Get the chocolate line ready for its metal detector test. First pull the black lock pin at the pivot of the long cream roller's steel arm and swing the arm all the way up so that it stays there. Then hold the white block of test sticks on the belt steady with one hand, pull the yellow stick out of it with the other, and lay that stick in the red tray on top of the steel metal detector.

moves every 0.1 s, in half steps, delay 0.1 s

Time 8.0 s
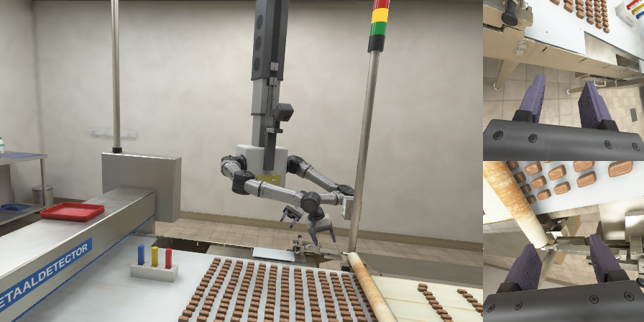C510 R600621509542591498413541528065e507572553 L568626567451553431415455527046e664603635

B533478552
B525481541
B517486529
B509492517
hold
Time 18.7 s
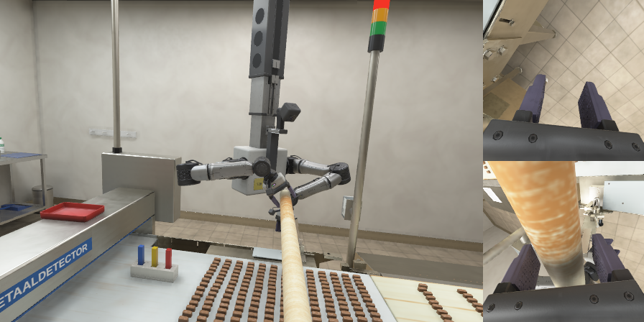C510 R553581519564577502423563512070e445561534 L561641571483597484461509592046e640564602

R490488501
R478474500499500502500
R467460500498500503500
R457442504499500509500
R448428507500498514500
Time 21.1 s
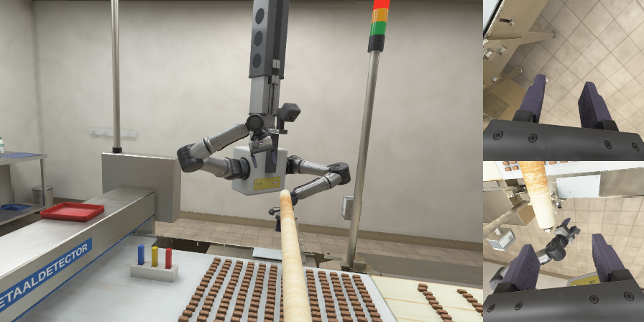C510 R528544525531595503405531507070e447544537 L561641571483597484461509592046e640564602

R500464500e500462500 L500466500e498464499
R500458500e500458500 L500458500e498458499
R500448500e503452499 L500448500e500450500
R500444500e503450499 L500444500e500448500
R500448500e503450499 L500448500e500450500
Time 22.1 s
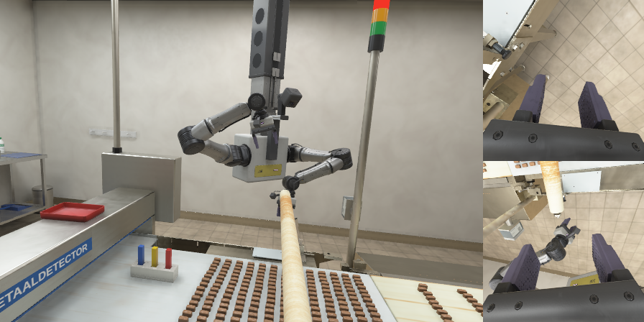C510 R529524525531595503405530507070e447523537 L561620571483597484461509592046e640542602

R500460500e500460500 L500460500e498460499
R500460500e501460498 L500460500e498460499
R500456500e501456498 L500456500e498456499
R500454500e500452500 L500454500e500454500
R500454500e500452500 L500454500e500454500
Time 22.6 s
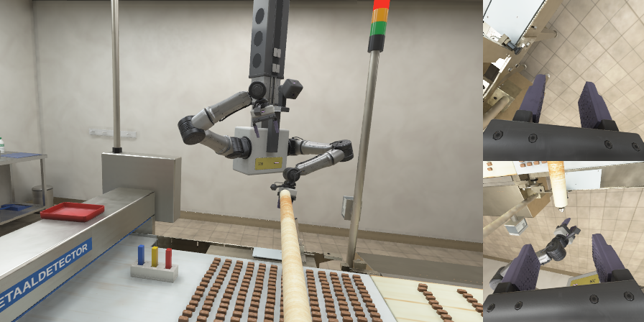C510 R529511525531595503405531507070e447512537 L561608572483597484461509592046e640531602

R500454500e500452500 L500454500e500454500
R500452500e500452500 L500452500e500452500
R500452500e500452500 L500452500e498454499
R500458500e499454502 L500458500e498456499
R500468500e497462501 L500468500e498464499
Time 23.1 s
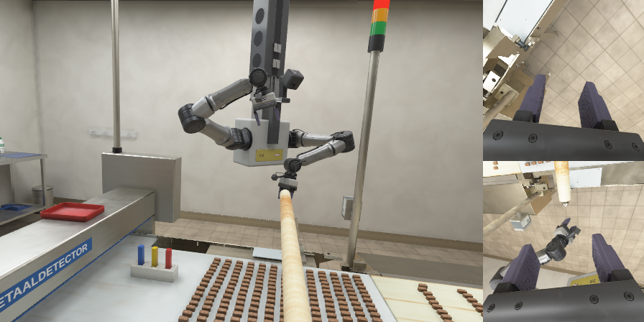C510 R529499525531595503405531507070e447499537 L561595572483597484461509592046e640519602

R500480500e497474501 L500480500e498476499
hold
hold
hold
hold
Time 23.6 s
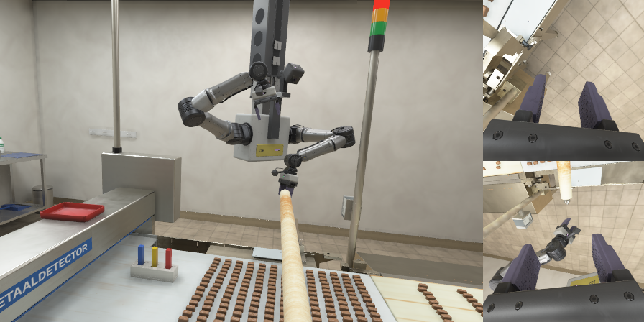C510 R529495525531595503405531507070e446494537 L561591571483597484461509592046e640513602

hold
L502498501 B500500499
B500500492
B500500480
L498500499 B501500465
B501500450
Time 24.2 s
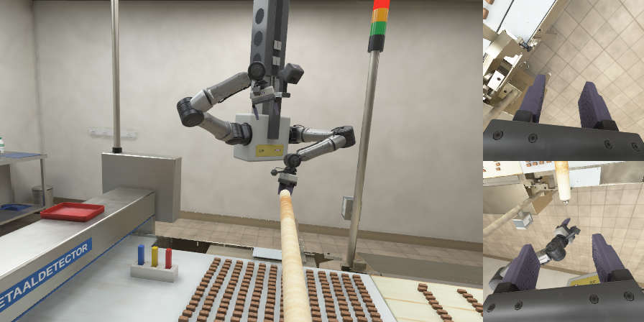C510 R526494525531595502405531509070e444494539 L559591571483597484464509593046e639513600

B500500439
B499500430
R500500500 B500500425
B500500422
B500500424
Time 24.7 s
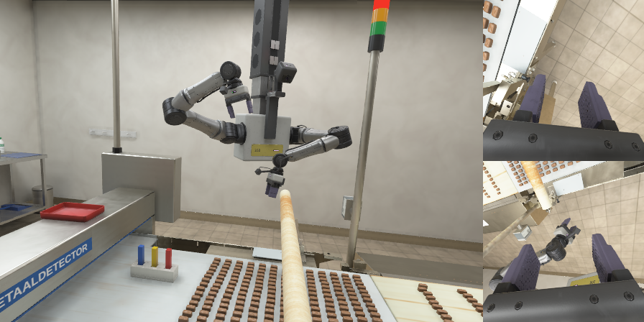C510 R497494530531595495410531530070e420494562 L539591568480597489485508598046e623513578

B500500428
B500500436
B500500446
B500500459
B500500474
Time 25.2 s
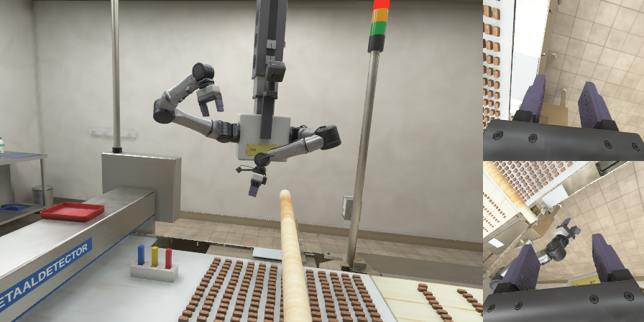C510 R467494543529595488420531551070e401494592 L517591569478597494509509599046e602513559

B501500488
B504499493
B510498488
B518497477
B527496466
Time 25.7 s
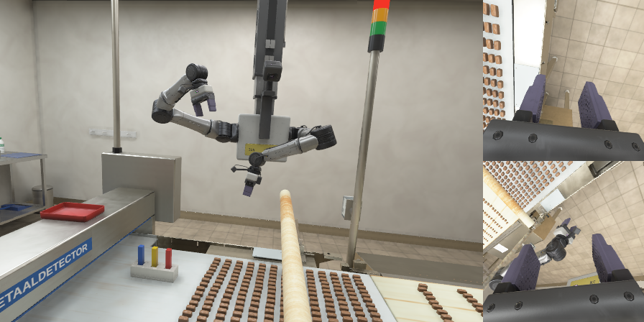C510 R460494546528595486423531556070e397494599 L512591569477597495515509598046e595513553

B535495457
B542494448
B549495440
B556497433
B562499427
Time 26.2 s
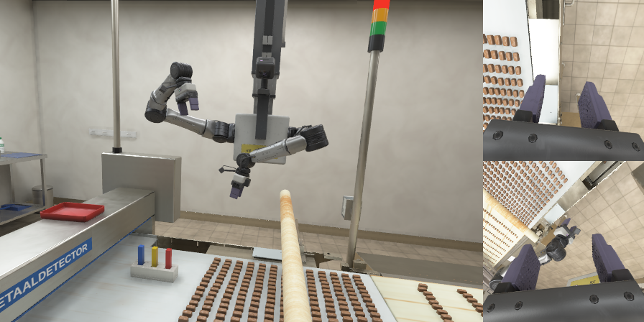C510 R441494540525595482433531568070e387494603 L495591555477597499531509595046e575513526

B567502423
B571506419
B573511417
B572515416
B571519416
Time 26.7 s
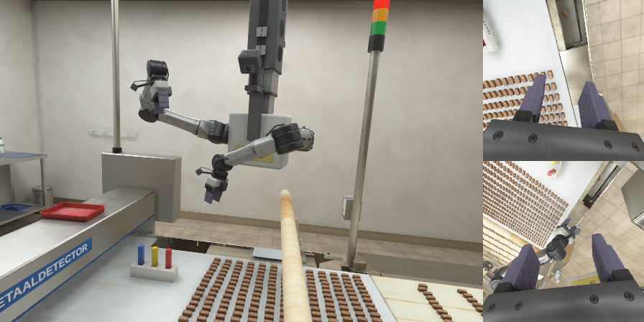C510 R413494534519595476454531583070e378494610 L469591533477597505556509583046e538513483

B569523417
B565527420
B559529424
B553529429
B546528435
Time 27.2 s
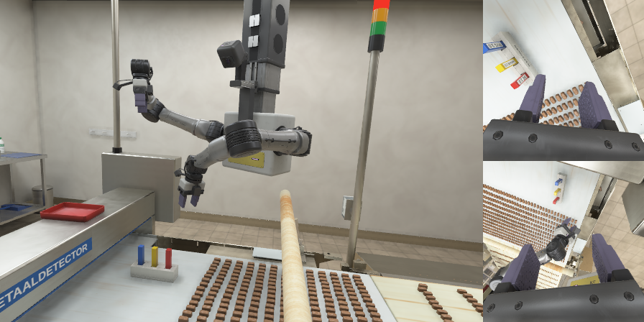C510 R393494533511595471480531593070e381494616 L447591515480597511577509563046e498513449

B539527442
B532525451
B525521459
B518516469
B512511479
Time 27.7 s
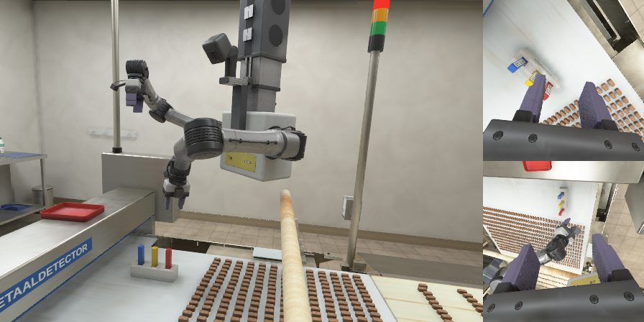C510 R386494536506595469498531595070e391494619 L435591508482597515588509548046e472513432

B506506489
hold
hold
hold
hold
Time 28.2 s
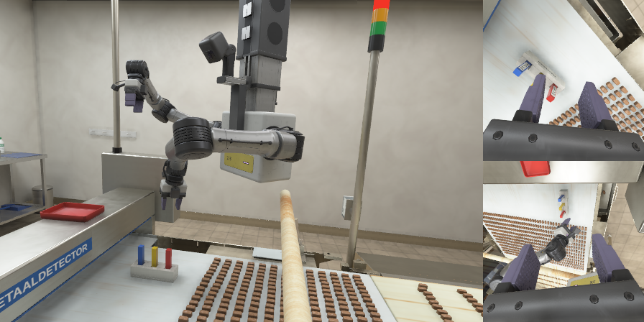C510 R385494537504595469503531595070e393494620 L433591507483597516590509543046e467513430

R501502498500500500504 L500500500500500500496
R505510496 L499502497502502501500
R511522490501502503500 L497506493504502500500
R521542482504502505500 L497510486507504500500
R529562473505502508500 L495514482512508500500
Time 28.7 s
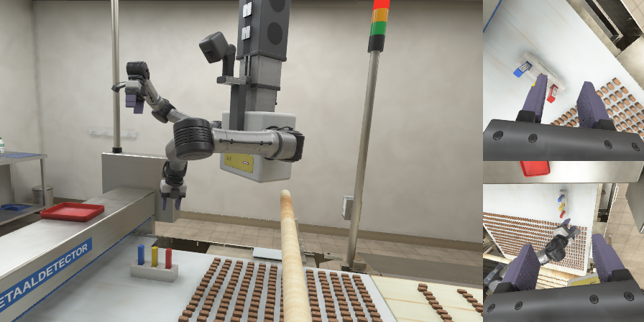C510 R386496536503595469503530595070e393494620 L433591507483597517590508542042e468514429

R539578465506504509500 L493518477516510501500
R545590460506504509500 L493522474518512502500
R547594459507504511500e487508473 L491522473518512502500
R547594459507504511500e484506469 L493522474518512502500
R546592461507504511500e482506458 L491522473519512500500
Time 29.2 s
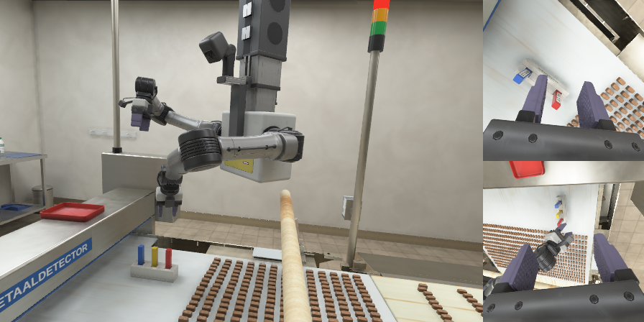C510 R396517527495597475504525597074e390498616 L431596501484594532594504535042e474521420

R546594458506504509500e478510446 L492522471519512500500
R546594458506504509500 L491520473518512502500
R547594459507504511500 L493520474518512502500
R547594459507504511500 L493522474519512500500
R547592459507504511500 L492520471519512500500
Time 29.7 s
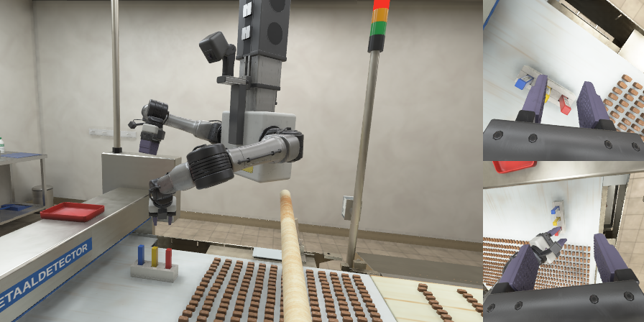C510 R408541517484597482505519598074e385501601 L429601494488587548597500524042e482530414

R546592458506504509500e485524400 L492520471518512502500
R547592459506504509500 L494520472518512502500
R547594459507504511500 L494522472518512502500
R547592459507504511500 L493522474518512502500
R546592458507504511500 L491522473518512502500
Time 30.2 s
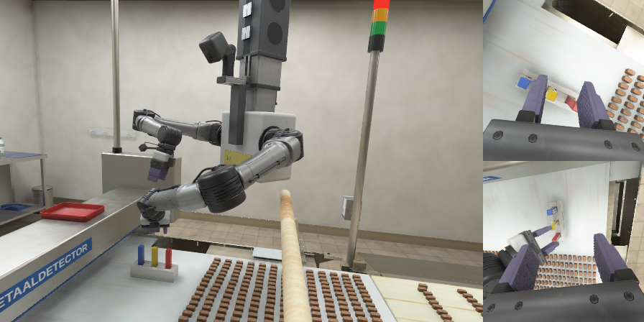C510 R420565506475596489508514599074e381508574 L427607487494578563599497514042e490543411

R545592460507504511500 L491520473518512502500
R547594459506504509500 L494520472518512502500
R547592459506504509500e535562399 L494520472518512502500
R547592459507504511500e543564402 L492520471519512500500
R546592458507504511500e548564410 L491520473519512500500
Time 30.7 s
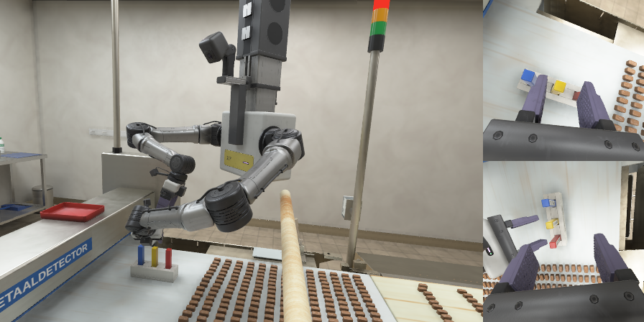C510 R432590495466594496511508599074e386524546 L425612480500567575600497502042e495554412

R547594459505504510500 L494520472518512502500
R547594459505504510500 L494522472516512501500
R547592459507504511500 L492520471516512501500
R545590460508504510500 L491520473516512501500
R542582463506504509500 L493518474516510501500
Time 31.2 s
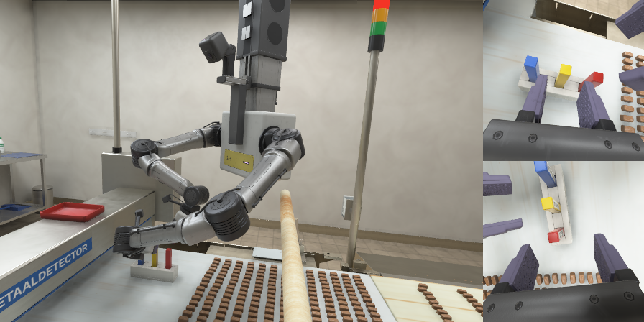C510 R444614484456590503514503599074e401542525 L423617472509554584600498491042e493562418

R538570470505504508500 L495516478513508501500
R526550478 L497510486509506501500
R516532486501500503500 L498508492507504500500
R507514493 L498502496
R504504498500500500500
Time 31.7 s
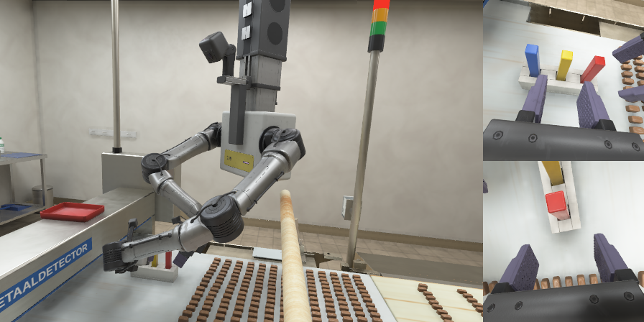C510 R452630477451587508517500599074e415554516 L422621467514544588599500484042e490566423

hold
hold
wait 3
R499500502
hold
hold
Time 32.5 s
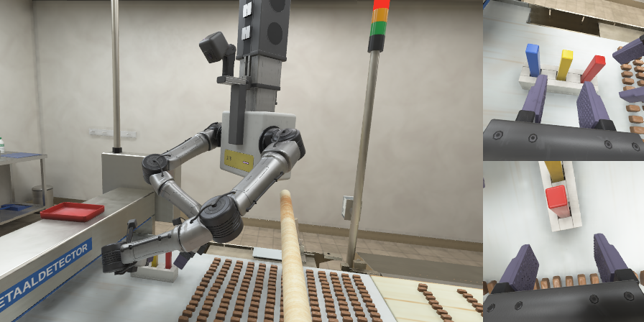C510 R453630477451587508517500599074e415554515 L422621467514544589599500484042e490566424

hold
R496508502 L502504508
R492518505 L504508517500502500500
R487530509 L508514531e500504504
R483538508 L509518541
R479544508500502500500 L510522547
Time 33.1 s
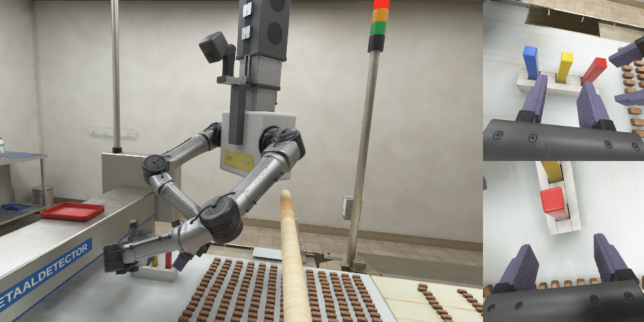C510 R451634478451587508516500599074e415555517 L423622470515544589599500483042e489567424

R479546508 L510522547
R480538506 L509518541
R483528504 L507514530
R490520501 L504510519
R493514500 L502508511
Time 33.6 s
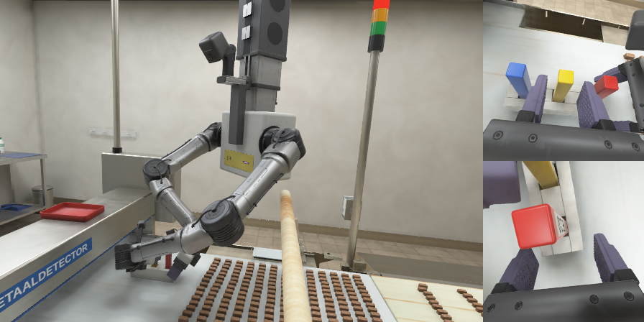C510 R446644480451587509517500598074e415560519 L425627481515544589599500483042e490571427

L501504506
hold
hold
hold
R500500500500500500460 L500500500500500500460
R500500500500500500460 L500500500500500500460
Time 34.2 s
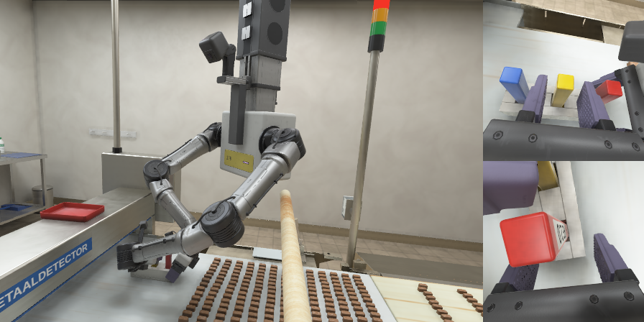C510 R445645480451587509517500598074e415561520 L426628483515544588599500483042e490572428

R500500500500500500460 L500500500500500500460
R500500500500500500460
R500500500500500500460 L500498500500500500462
R500500500500500500460
R500500500500500500490 L498500499
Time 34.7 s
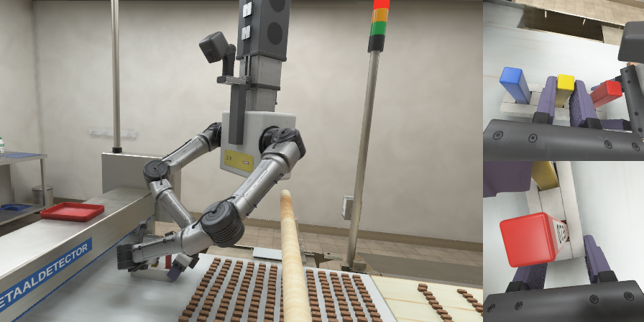C510 R445645480451587509517500598050e415561520 L426628483515544588599500483018e490572427

R500500500500500500490
R500500500500500500490
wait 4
L500494500
L500486500
L500472500
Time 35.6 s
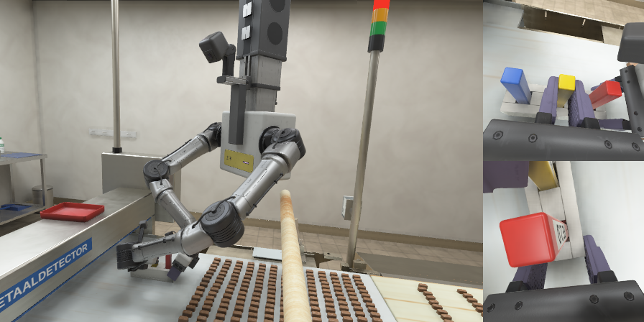C510 R445645480451587509517500598050e415561520 L425627483515544588599500483017e490571427

L500460500e503476476
L500444500e503468469
L500428500e505464465
L500414500499502502500e505458465
L497406498498504503500e502450468
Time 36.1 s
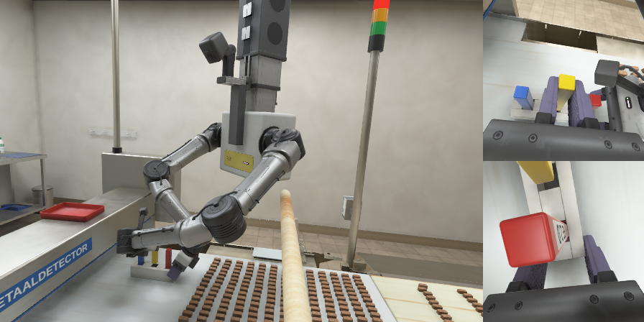C510 R445645480451587509517500598050e415561520 L425614483515544588599500483017e491565421

L488406500492508509500e490444475
L481414500487514517500e479444484
L471430501478524527500e463440498
L463442498474530533500e455436507
L458452499469532537500e451434514
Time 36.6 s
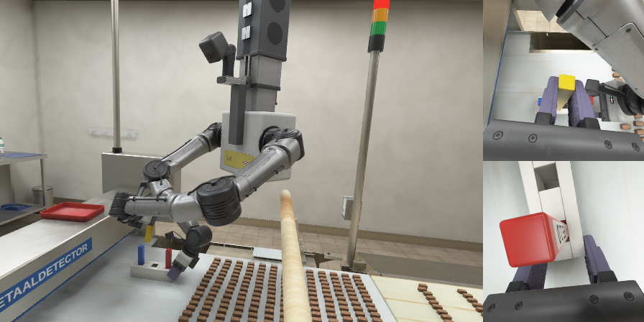C510 R445645480451587509517500598050e415561520 L421593483519557580595512470017e488551416

L456454498467534541500e457434515
L453454499467534541500e457434520
L452454498467534541500
L452454498467534541500
L452454498467534541500
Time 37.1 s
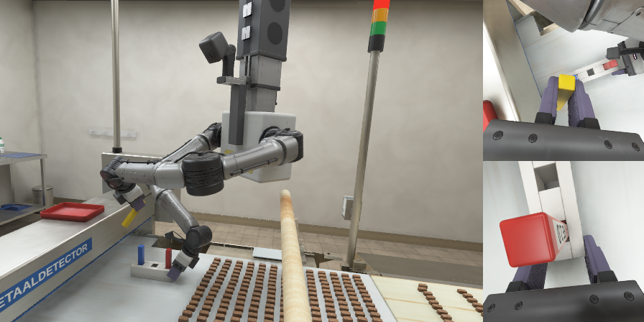C510 R445645480451587509517500598050e415561520 L409581482513583554573529438017e476534420

L449456498467534541500
L443460500467534541500e469444530
L430470498467534541500e470450536
L416482499467534541500e463464547
L399496502467534541500e460482560
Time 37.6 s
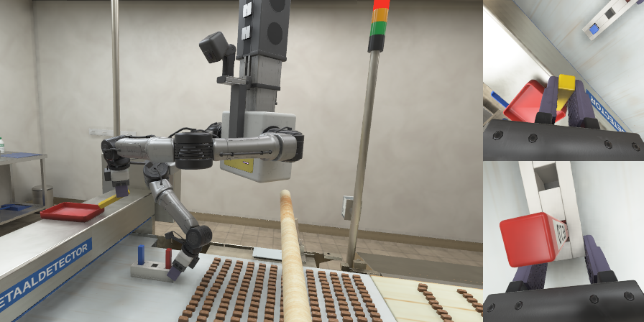C510 R445645480451587509517500598050e415561520 L396571482495596528542528414017e468520427

L388506505467532541500e454492573
L381516505467532541500
L386518504470530540500
L405524504475526532500
L430524503482518524500
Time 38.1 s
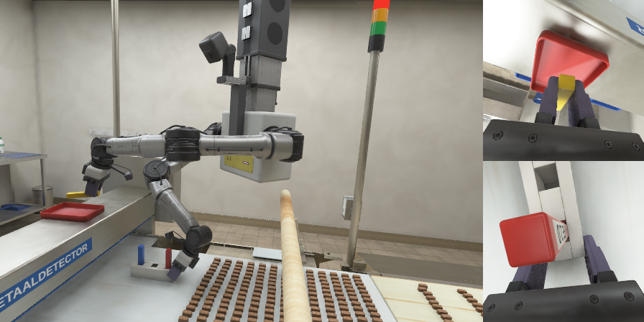C510 R445645480451587509517500598050e415561520 L365573483464593505504507400017e457520446

L458522502490510515500
L481518500495504508500
L494512498
hold
hold
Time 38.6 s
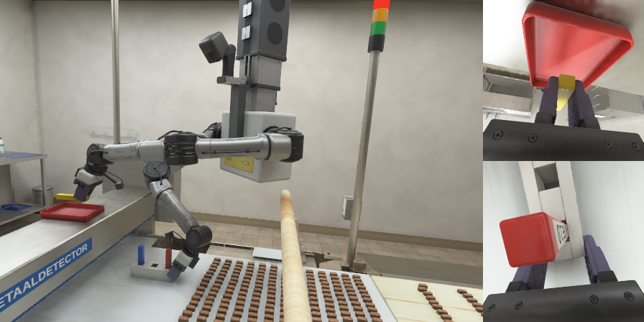C510 R445645480451587509517500598050e415561520 L358577483456590501497500400017e454524455

hold
L500506500
L501514498
L502524497
L502532497
L502538497
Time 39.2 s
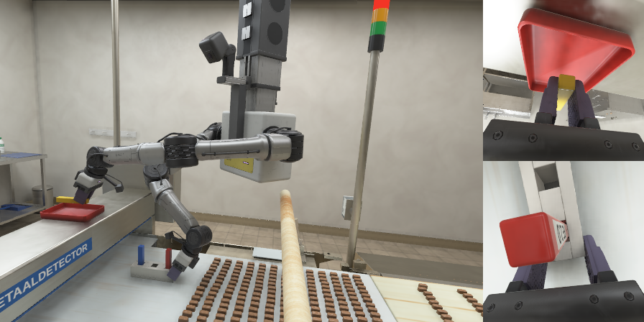C510 R445645480451587509517500598050e415561520 L358581483456590501497500400017e454526455

L501536498
L499532497
L498524499
L500518500
L500512500
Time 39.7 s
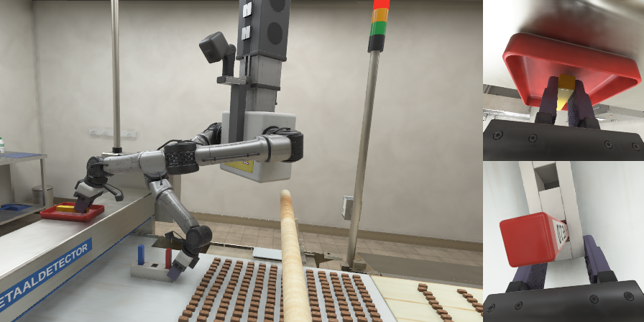C510 R445645480451587509517500598050e415561520 L358589482456590501497500400017e454531456

hold
hold
hold
R500500500500500500520 L500500500500500500517
hold
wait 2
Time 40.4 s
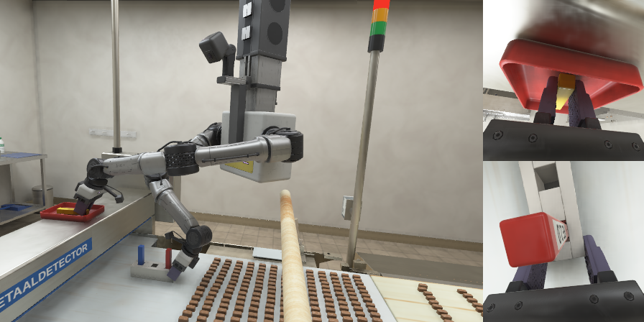C510 R445645480451587509517500598050e415561520 L358590482456590501497500400023e454532456

hold
hold
hold
hold
R503496499 L500496500
R506490499 L500488500e499486497
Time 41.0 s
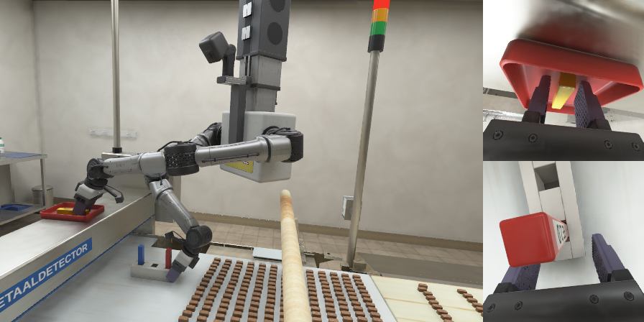C510 R445645480451587509517500598070e415561520 L358590482456590501497500400034e454532456

R511480498 L501474498e501478491
R517468496 L503458499e501470487
R524452496 L507440500e504460479
R530436493 L512420500e504446474
R532426494 L514412500
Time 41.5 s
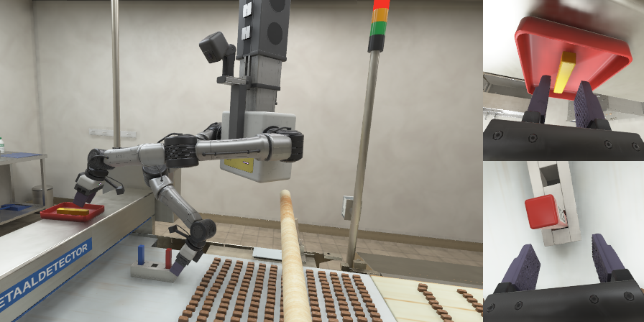C510 R449637479451587508517500599070e415558518 L359580482456590501497500400034e455526454

R532426494 L515412498
R527438496 L514430500
R518456497 L510450499
R508474498 L504474500
R504490500 L502488501
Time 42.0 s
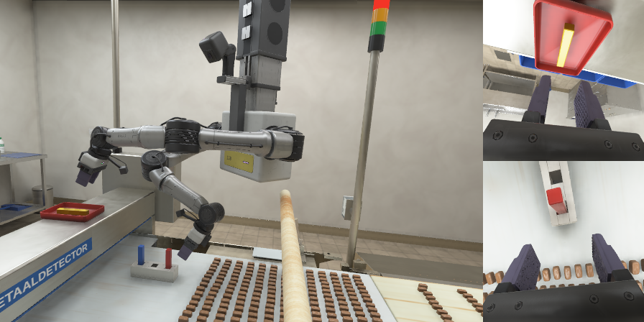C510 R456622478451587508517500599070e414550514 L362562482456590501497500400034e457514448

hold
hold
hold
hold
hold
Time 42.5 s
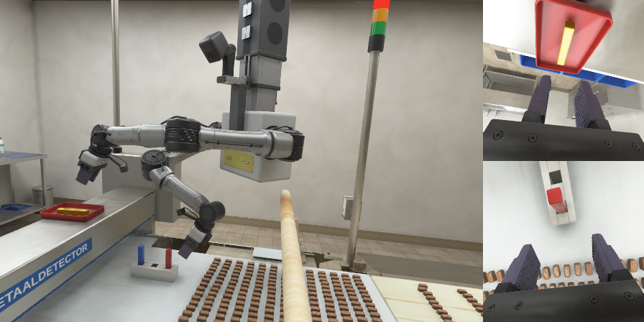C510 R456621478451587509517500598070e415550514 L362561482456590501497500400034e457513447

hold
hold
hold
hold
hold
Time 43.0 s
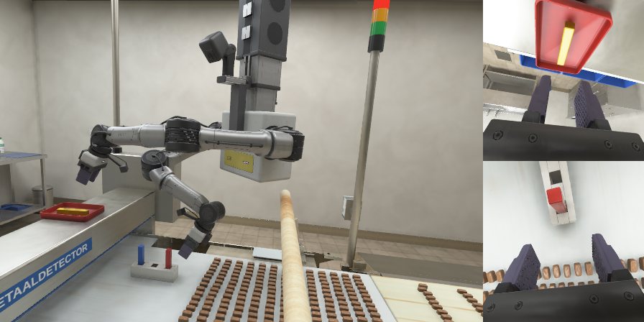C510 R456621478451587509517500598070e415550514 L362561482456590501497500400034e457513447

done
